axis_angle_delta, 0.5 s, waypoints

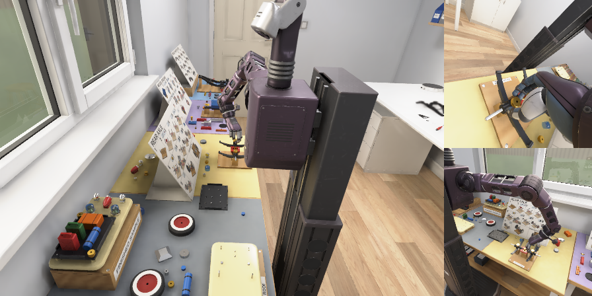R 143 -507 91, 0 0 -100, -54 84 0, 23, tips 13 22 104, 20 57 105, 5 57 105, -9 34 55, -18 33 50. Base. Camera 166 685 734, 3 -86 -50, -100 -6 3

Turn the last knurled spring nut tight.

position: 0.1 0.0 0.0; rotation: 0.00 0.00 1.00 40.4; gripper: 1.5; thumb: 0.0 0.3 0.0; index: -0.1 -0.3 0.0; middle: 0.1 -0.3 0.0; ring: 0.0 -0.1 -0.1; little: 0.0 0.0 -0.1
base: 0.0 0.0 0.0
